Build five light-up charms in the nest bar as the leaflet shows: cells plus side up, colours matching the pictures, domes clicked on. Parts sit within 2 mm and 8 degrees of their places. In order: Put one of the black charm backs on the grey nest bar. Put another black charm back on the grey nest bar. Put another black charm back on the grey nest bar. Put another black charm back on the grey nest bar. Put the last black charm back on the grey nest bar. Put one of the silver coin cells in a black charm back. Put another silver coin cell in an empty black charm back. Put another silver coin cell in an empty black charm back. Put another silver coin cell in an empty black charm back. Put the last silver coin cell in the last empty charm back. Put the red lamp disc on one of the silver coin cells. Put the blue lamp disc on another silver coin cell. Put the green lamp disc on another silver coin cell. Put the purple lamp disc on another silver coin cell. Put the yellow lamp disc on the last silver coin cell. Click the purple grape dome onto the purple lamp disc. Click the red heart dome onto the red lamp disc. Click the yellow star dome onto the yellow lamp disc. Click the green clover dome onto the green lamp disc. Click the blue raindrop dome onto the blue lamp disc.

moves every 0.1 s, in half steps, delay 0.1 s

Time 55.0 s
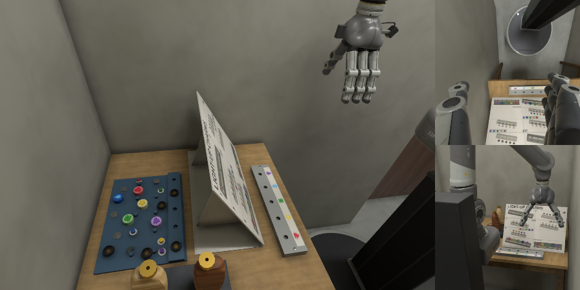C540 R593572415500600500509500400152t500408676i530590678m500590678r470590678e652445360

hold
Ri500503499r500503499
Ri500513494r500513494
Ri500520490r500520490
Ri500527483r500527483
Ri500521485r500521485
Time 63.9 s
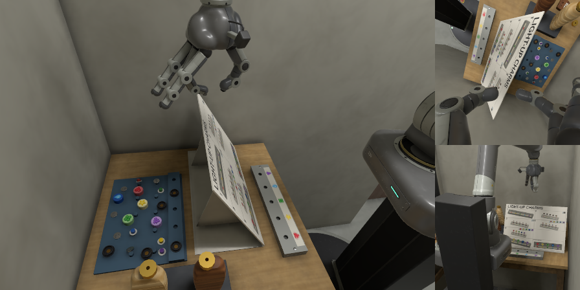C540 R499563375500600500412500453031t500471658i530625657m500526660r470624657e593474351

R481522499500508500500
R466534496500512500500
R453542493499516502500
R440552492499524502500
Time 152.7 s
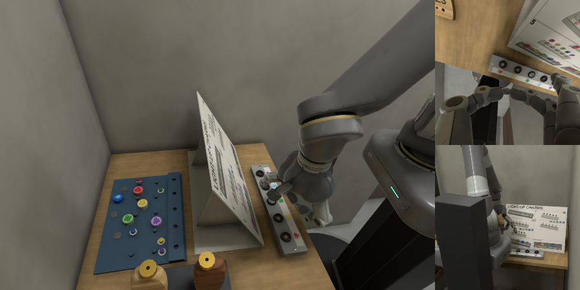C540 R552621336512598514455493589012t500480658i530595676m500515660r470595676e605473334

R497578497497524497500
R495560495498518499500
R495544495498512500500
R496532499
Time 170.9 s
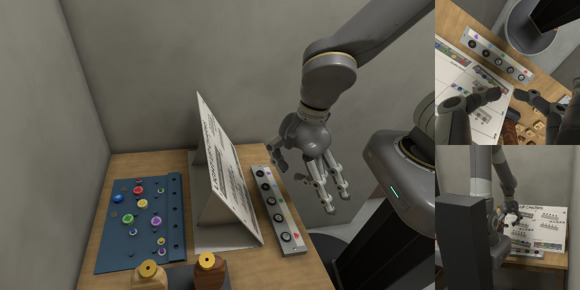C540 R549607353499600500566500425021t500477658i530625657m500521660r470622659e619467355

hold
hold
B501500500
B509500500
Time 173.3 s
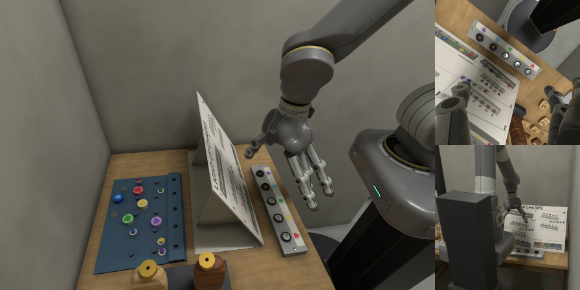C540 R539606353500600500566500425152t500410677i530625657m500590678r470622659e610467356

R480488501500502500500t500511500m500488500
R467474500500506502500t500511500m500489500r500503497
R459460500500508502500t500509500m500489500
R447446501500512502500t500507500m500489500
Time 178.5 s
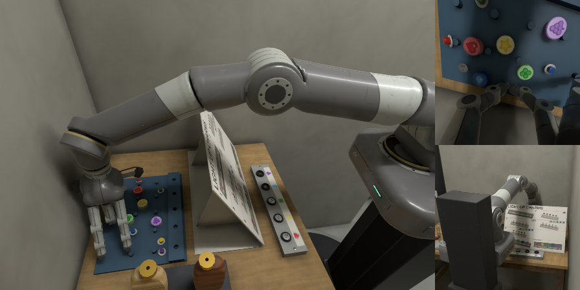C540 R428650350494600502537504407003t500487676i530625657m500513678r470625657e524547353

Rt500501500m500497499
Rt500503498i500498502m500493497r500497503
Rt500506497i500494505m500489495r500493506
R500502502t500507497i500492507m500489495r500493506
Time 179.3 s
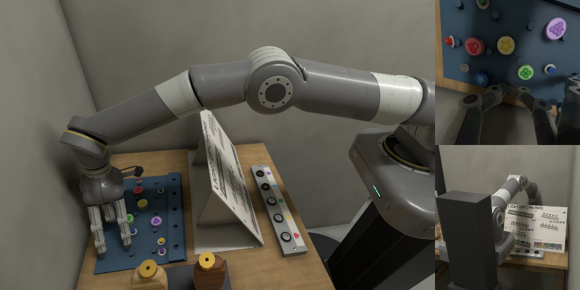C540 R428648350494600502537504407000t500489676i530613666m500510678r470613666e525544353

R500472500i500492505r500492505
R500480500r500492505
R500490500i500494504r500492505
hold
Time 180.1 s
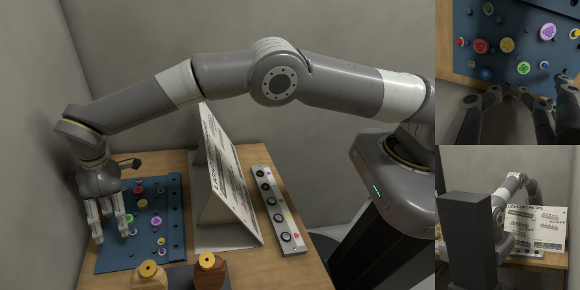C540 R428642351494600502537504407000t500489676i530601674m500510678r470599675e526541353

R512472507500498500500i500496502r500499500
R520452514i500494503e517444502
R530438519500496500500i500494503r500498500e522428505
R538424521500494498500r500497501e532418513
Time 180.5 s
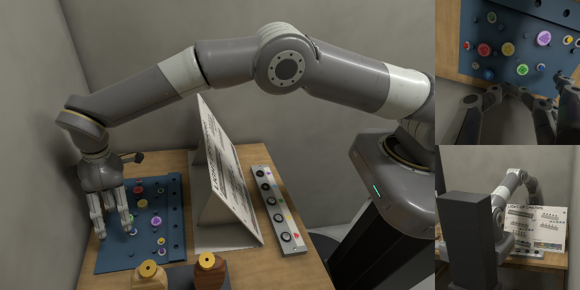C540 R430636352493600502538505408000t500489676i530598675m500510678r470598675e528534353

R546414526500494498500e539414515
R552410526500494498500e547412513
R555410523499492496500
R557412523499492496500
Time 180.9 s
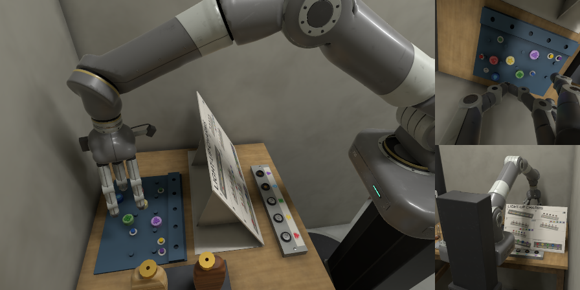C540 R440618357493600502543504410000t500489676i530595676m500510678r470595676e537513356

R558414525499492496500
R562414524501492496500
R565416523501492496500
R569420522499492496500
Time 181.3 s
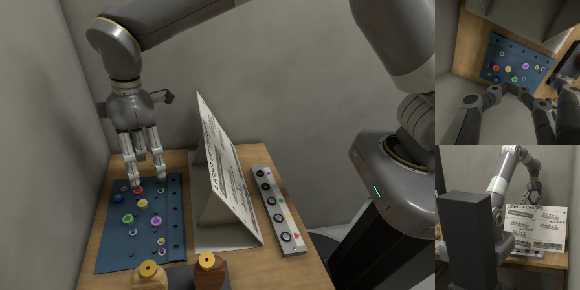C540 R453598363494600501549504413000t500489676i530595677m500510678r470595676e550496359

R574426523499492496500
R581434525501492496500
R587442526501490496500
R594458528499490496500
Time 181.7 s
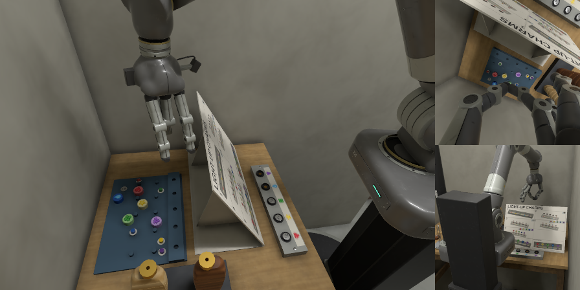C540 R470582368495600501554503416000t500489676i530595677m500510678r470595676e567483361

R598476529499492496500
R597500531501492496500
R595522532501492496500
R590544531501492496500
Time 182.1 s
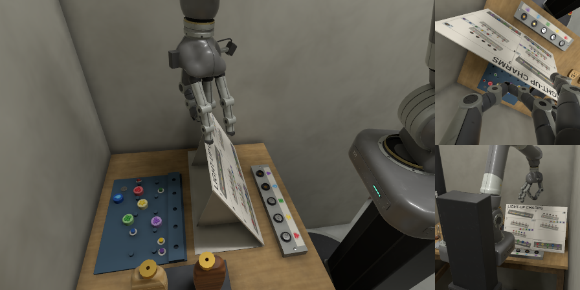C540 R492577374496600500560503420000t500489676i530595677m500510678r470595676e586473362

R584558531499492496500
R575568529499492496500
R569574528501492496500
R566578527501494498500
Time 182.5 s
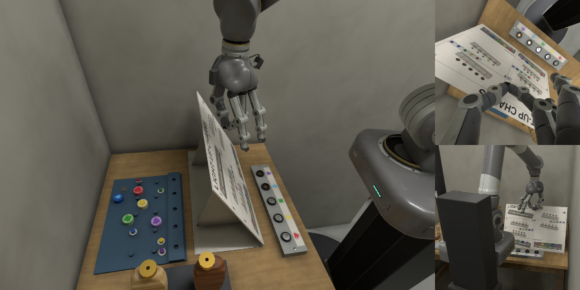C540 R513591381498600500566501425000t500489676i530595677m500510678r470595676e596470363

R565580527500494498500
R562582526500494498500
R558586525500494498500
R555584523
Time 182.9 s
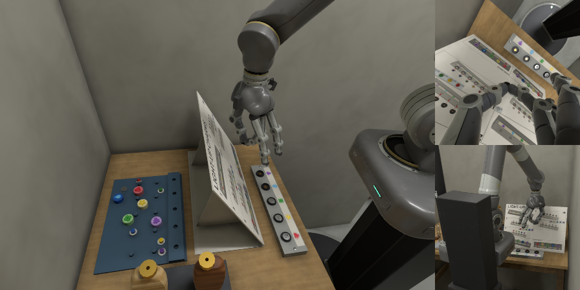C540 R525607386500600500569500427000t500489676i530595677m500510678r470595676e594471365

R557582523
R553574522
R541562516e473514533
R530548511e480514536
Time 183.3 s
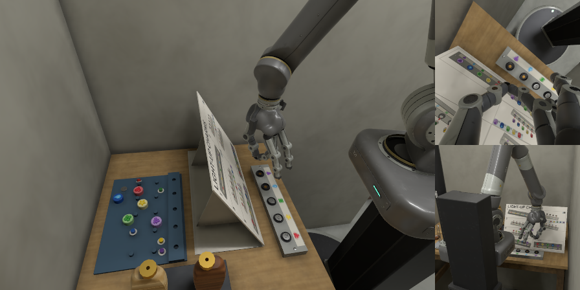C540 R538626391500600499570499429000t500489676i530595677m500510678r470595676e587474370

R520538507e483512531
R509530504e483512523
R502524500e482512517
R500514498e490506509
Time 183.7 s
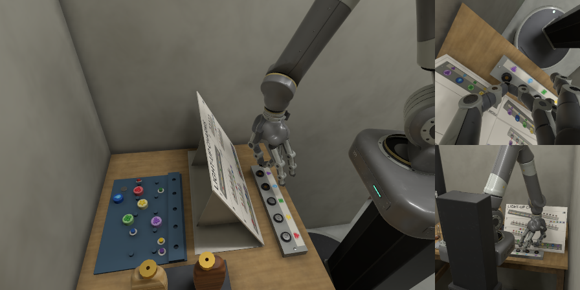C540 R542636393500600500570500429000t500489676i530595677m500510678r470595676e581478378

Re497500503
hold
hold
R500510502
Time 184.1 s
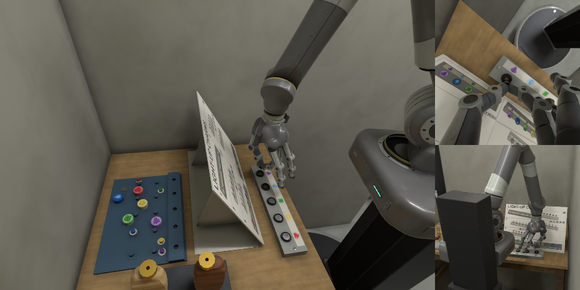C540 R542637393500600500570500429000t500489676i530595677m500510678r470595676e581478379

R502520501
R502524501e484514518
R500524500e484514518
R502520500e484512510
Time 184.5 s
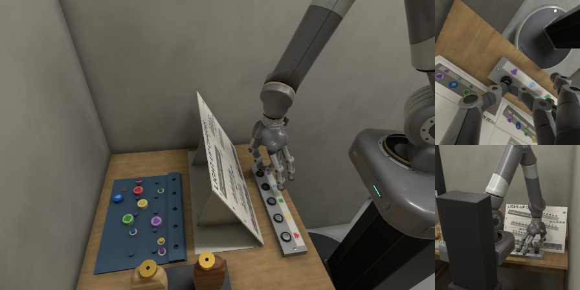C540 R542641393500600500570500429000t500489676i530595677m500510678r470595676e578480381

R500514500e486508503
Rt500502498i500508496m500495497r500508496e492504502
R500502500t500494499i500517491m500504499r500517491
Rt500488500i500528482m500511500r500522487
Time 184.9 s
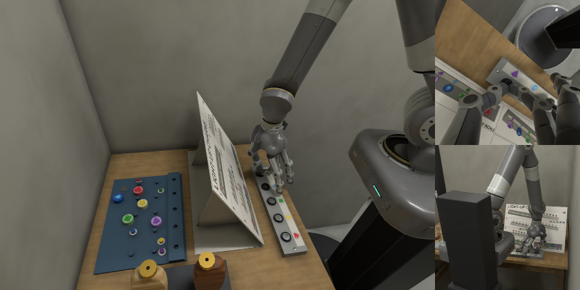C540 R543644393500600500570500429000t500489676i530596676m500510678r470596675e575482383

Rt500488501r500522484
Rt500490501i500510492m500508501r500514489
Rt500496501i500504496
Ri500504497
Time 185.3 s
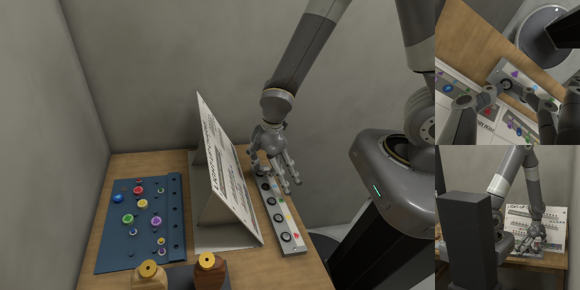C540 R543644393500600500570500429019t500478676i530621660m500520678r470622659e575482383

Ri500505496
Ri500503497
hold
Ri500501499
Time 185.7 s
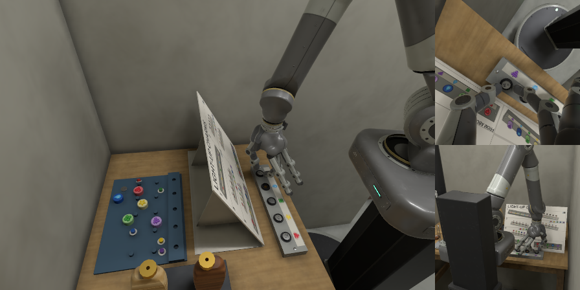C540 R543644393500600500570500429022t500476676i530624657m500521678r470625657e575482383

Ri500503497
R500498500t500504499i500503497m500496500
R500488500i500502498m500496499r500499501
R498476500m500497500r500499500
R491464498t500502499m500497499r500499501
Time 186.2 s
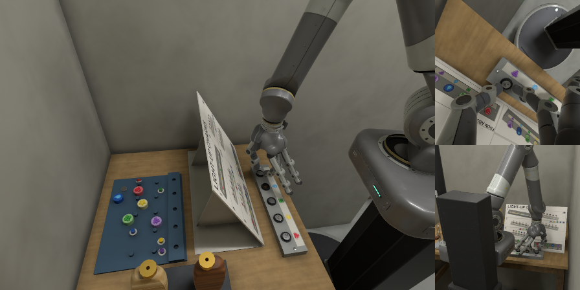C540 R542643393500600500570500429017t500479676i530622660m500519678r470625657e576481382

R481454497t500505499i500500499m500494498r500496503
R472442495500498500500t500501500i500503497m500499500r500501500
R463428493t500503499i500502498m500496499r500498502
R455418493t500498501i500503497m500503502r500503498
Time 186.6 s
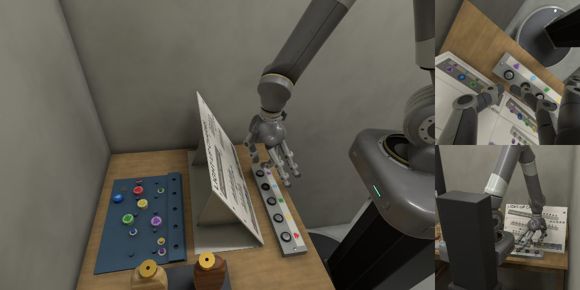C540 R539633392500600500571500429009t500482675i530619662m500514676r470622659e584477378

R451414492500498500500i500503497
R447412493i500503497m500503501
R442412492500498500500i500503497
R440414492
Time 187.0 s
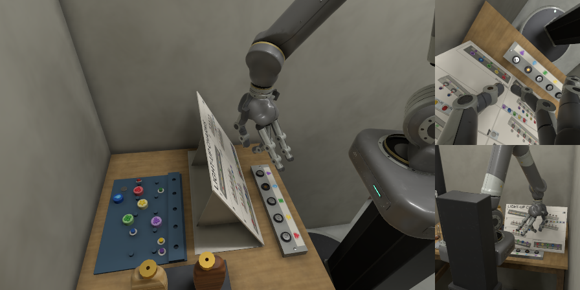C540 R526611391499600500571501430013t500481676i530617664m500517678r470623658e594471370

R438416493500498500500r500502498
R434420492i500506495
R428424491500498500500
R421430489
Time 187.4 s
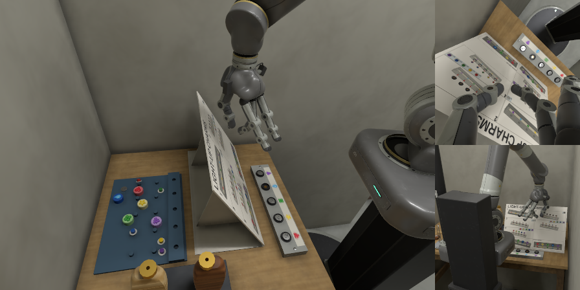C540 R514594389499600501572501431013t500481676i530616665m500517678r470623659e595471368

R417438488502498501500i500505496
R410448485i500505496
R405460485500498500500i500505496
R401480484i500504496
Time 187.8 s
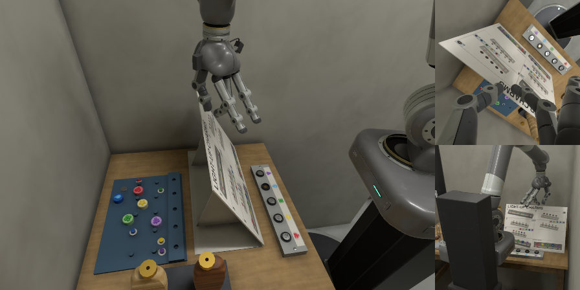C540 R496580386499600502573502432013t500480676i530621660m500517678r470623659e587474370

R397498483500498502500i500502498
R398518480i500503497
R402534479500498502500
R407548482
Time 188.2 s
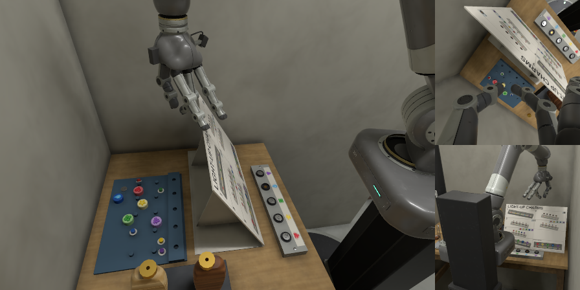C540 R474578383499600501574502433013t500480676i530622659m500517678r470623659e570483374

R414560485501498504500
R420572485
R426578485503498503500
R433584486
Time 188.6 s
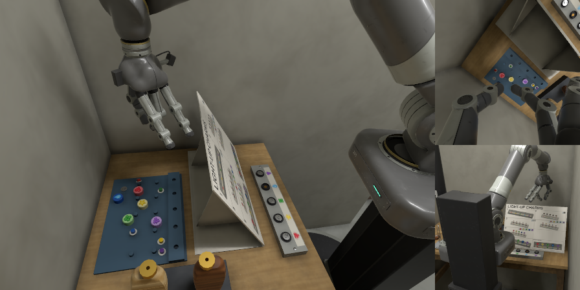C540 R453592379499600502575502434013t500480676i530622659m500517678r470623659e547502374

R437588489501498504500
R442592492
R447594495501498504500
R451596494
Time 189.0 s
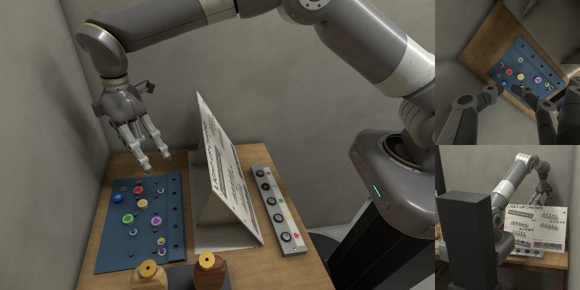C540 R441609376498600502575503434013t500480676i530622659m500517678r470623659e538515373

R455596495500498502500
R462590497500496502500
R471580499
R481562499
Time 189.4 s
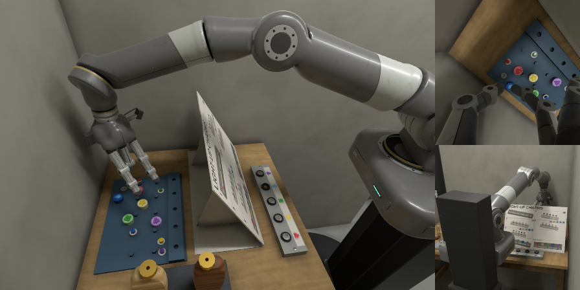C540 R431629375498600502577503436013t500480676i530622659m500517678r470623659e528536371

R488550501
R494538501
R498528500
R500514500
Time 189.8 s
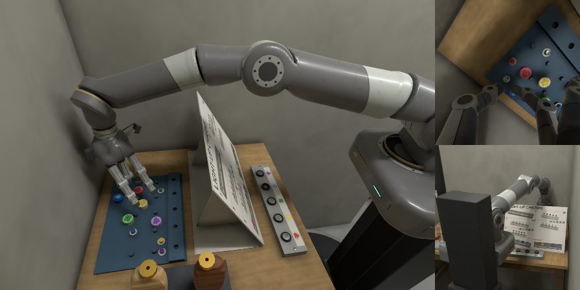C540 R428641375497600503577504436013t500480676i530622659m500517678r470623659e525547370

R500506500500500502500
hold
hold
hold
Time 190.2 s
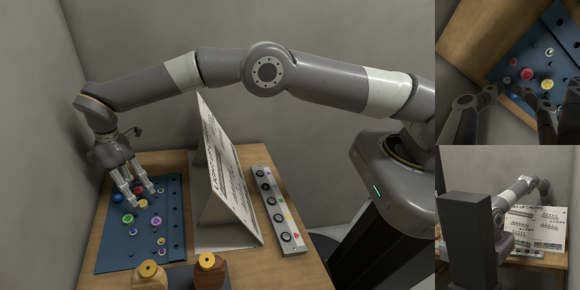C540 R428642375497600503577504436013t500480676i530622659m500517678r470623659e525547370

hold
R500506502
R500514500500498500500
R500522500
R500524500500498500500
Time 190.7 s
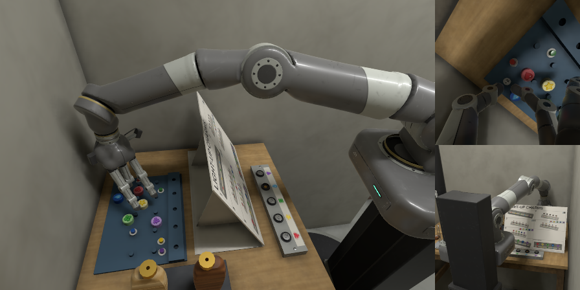C540 R428644375496600503577504437013t500480676i530622659m500517678r470623659e525548370

R500522500
R500518500
R500516500
R500512500
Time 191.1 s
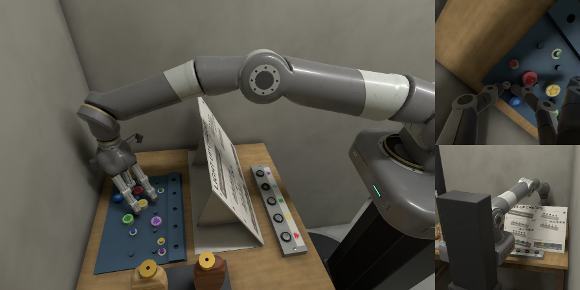C540 R428649375497600503578504437013t500480676i530622659m500517678r470623659e525551370

hold
hold
Rt500504500i500502498m500497500r500502498
Rt500505500m500496500
Rt500505500
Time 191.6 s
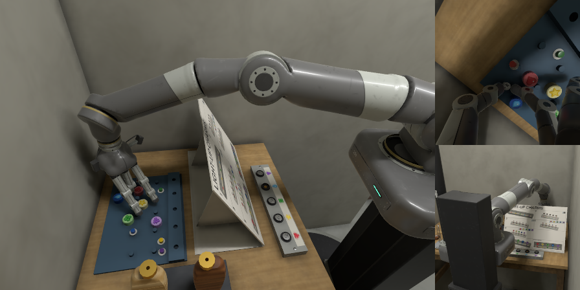C540 R428650375497600503578504437011t500482676i530622660m500516678r470622659e525552370

Rt500505500i500503497m500495500
Rt500505500m500496500
Rt500505500m500495500
Rt500504500m500495500
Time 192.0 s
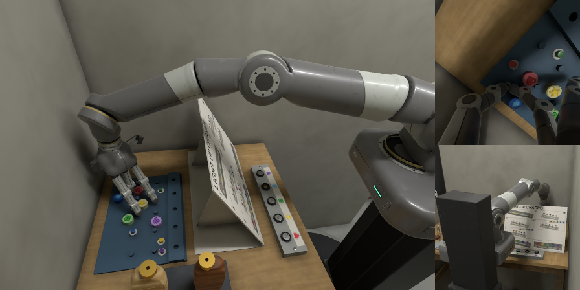C540 R428650375496600503578504437002t500488676i530621660m500513678r470622659e525552370

Rm500495500
Rt500502499m500496498
Rt500506498i500501499m500491497r500500499
Rt500509496i500497502m500487494r500496504
Ri500494505r500493506
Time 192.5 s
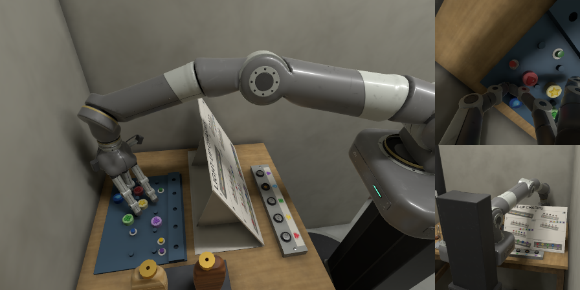C540 R428650375496600503578504437000t500490676i530619662m500511678r470620661e525552370

Ri500493505r500493506
Ri500495503r500493505
Ri500496503r500494504
Ri500493504r500497502
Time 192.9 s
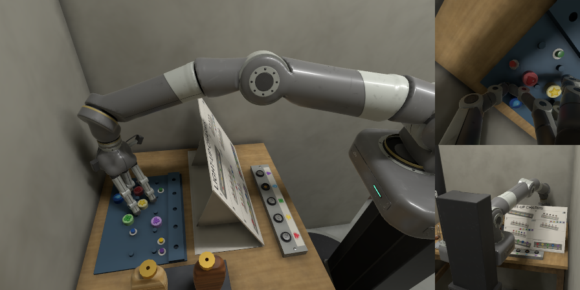C540 R428650375496600503578504437000t500490676i530610669m500511678r470610669e525552370

hold
R500496502i500497502r500499501
R500486500i500496502
R498474500
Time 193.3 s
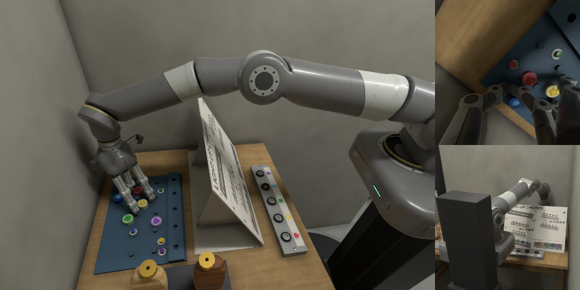C540 R428649375497600502578504437000t500490676i530605672m500510678r470608670e525552370

R500470500
R500472500i500497501
R500478500
R500490500i500496501
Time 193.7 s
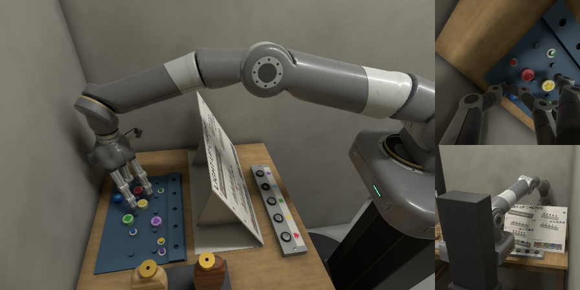C540 R428642375496600503578505437000t500490676i530599675m500510678r470608670e525547370

Ri500496502
hold
hold
R504484499
R508468500
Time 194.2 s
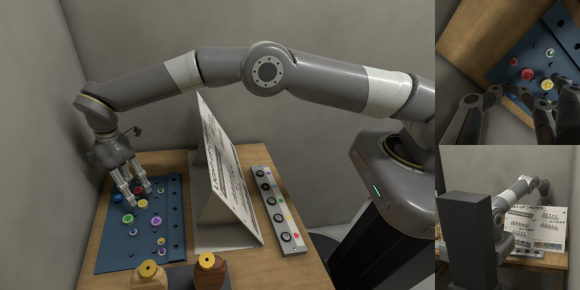C540 R428642375496600503578504437000t500490676i530595676m500510678r470608670e525547370

R513446501
R520434499
R528416497
R536406497
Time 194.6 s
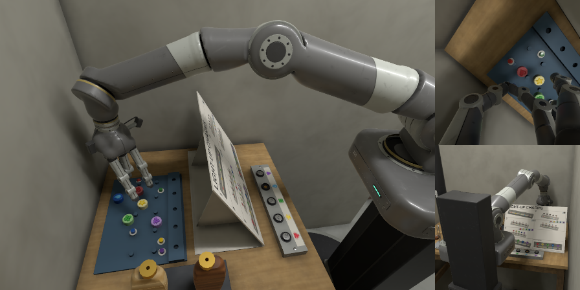C540 R430631375496600503578505437000t500490676i530595677m500510678r470608670e528535371

R543402499
R548404500
R553406499500498498500
R559408498
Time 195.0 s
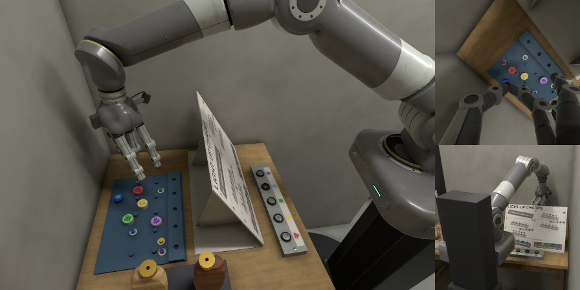C540 R440610375495600503578505437000t500490676i530595677m500510678r470608670e538515372

R564412500499498496500
R568416499
R574422500499498496500
R581428500499496496500
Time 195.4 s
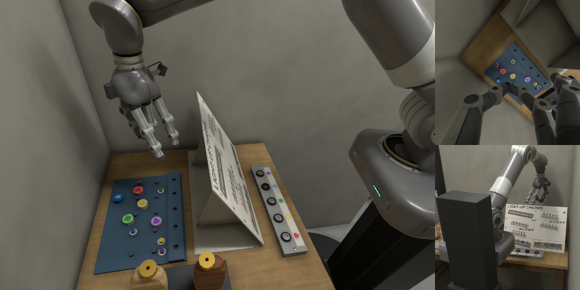C540 R454591375496600503579505439000t500490676i530595677m500510678r470608670e552496373

R587438503499496496500
R594452503499496496500
R601468501
R606484502499496496500
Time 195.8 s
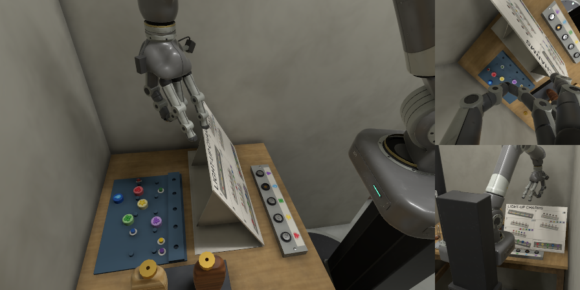C540 R473577375497600502581504441000t500490676i530595677m500510678r470608670e571482371

R604508505
R600528506497496497500
R595546507497496497500
R590556506499496496500
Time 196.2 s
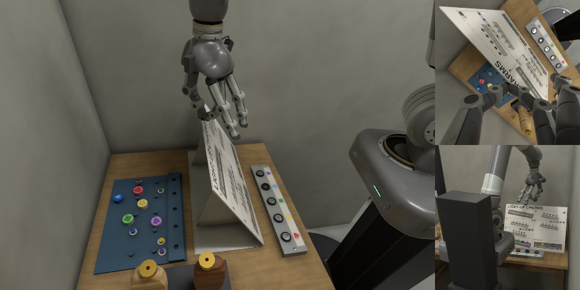C540 R496578375497600501582503443000t500490676i530595677m500510678r470608670e590472367

R582566506499496496500
R576574506
R572578507500496498500
R567580506
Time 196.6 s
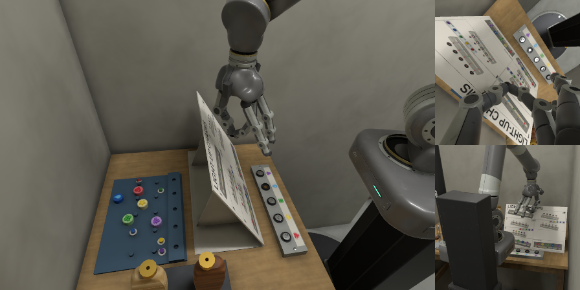C540 R515593376499600501584501445000t500490676i530595677m500510678r470608670e598470365

R567584506500498498500
R565584506500498498500
R563584505
R561582503500498500500
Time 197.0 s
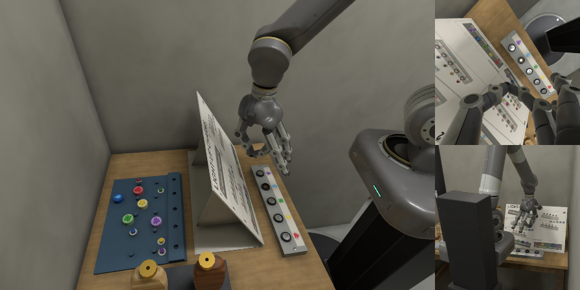C540 R530612378500600500585500447000t500490676i530595677m500510678r470608670e597470366

R553574505
R547566505
R533552502
R521538501
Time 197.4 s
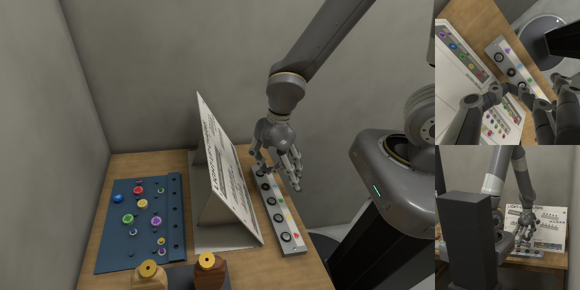C540 R542629378500600500585500448000t500490676i530595677m500510678r470608670e589473372

R510530500
R504524499e477512516
R500514500e487508514
Re497502503
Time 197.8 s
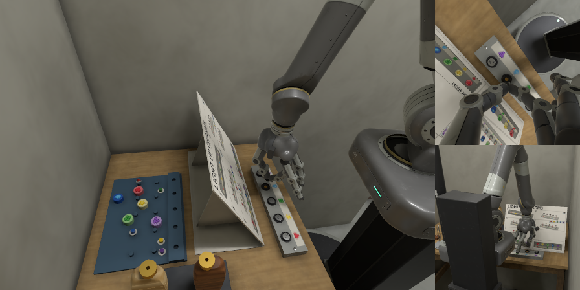C540 R545637378500600500585500448000t500490676i530595677m500510678r470608670e583476375

hold
hold
R500508500
R500518500
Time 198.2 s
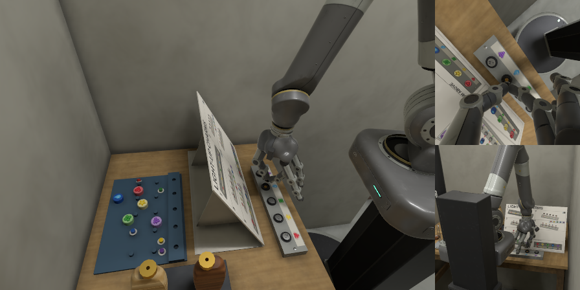C540 R545637378500600500585500448000t500490676i530595677m500510678r470608670e583476375

R500526500
R500526500
R500520500
R500514500
